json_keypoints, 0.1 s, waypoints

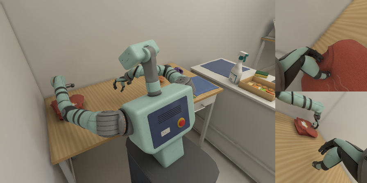R 482 1 937, 14 18 -97, 86 47 21, 35, tips 13 16 104, 18 63 105, 3 63 105. L 744 308 843, -12 0 -99, -99 9 12, 42, tips 12 -12 104, 18 -67 105, 4 -66 105. Base. Camera -374 400 1523, 70 -45 -55, -56 -82 -4
{"right": {"points": [465.3, -20.4, 1053.8, 458.7, -11.7, 931.2, 505.5, 13.9, 942.6], "thumb": [13.0, 15.8, 104.2], "index": [17.6, 62.9, 105.0], "middle": [3.3, 63.1, 105.0]}, "left": {"points": [758.8, 307.5, 961.6, 713.7, 310.7, 846.2, 775.0, 304.9, 838.8], "thumb": [12.2, -11.9, 104.4], "index": [18.3, -66.7, 105.4], "middle": [3.7, -66.5, 104.9]}, "base": [0.0, 0.0, 0.000]}

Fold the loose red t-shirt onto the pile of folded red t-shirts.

{"right": {"points": [465.6, -20.2, 1053.9, 458.9, -11.3, 931.4, 505.8, 14.1, 942.8], "thumb": [12.4, 15.0, 104.1], "middle": [3.3, 63.4, 104.7]}, "left": {"points": [758.9, 307.0, 960.0, 714.1, 310.1, 844.6, 774.9, 304.4, 837.2], "thumb": [12.5, -12.3, 104.4], "index": [17.3, -66.7, 105.4], "middle": [3.8, -66.3, 104.8]}, "base": [0.1, 0.0, -0.001]}
